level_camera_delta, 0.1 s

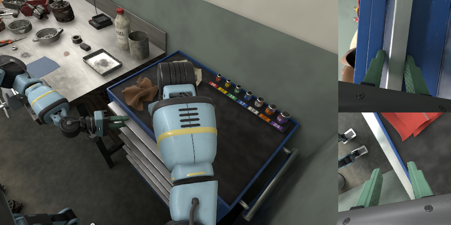R 5 479 331, -5 99 9, 88 1 47, 41. L -178 664 487, 91 25 32, -24 97 -9, 30. Base. Camera 761, 1 78 63, 100 -1 0

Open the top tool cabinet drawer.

R500500500 L499500499500500501470
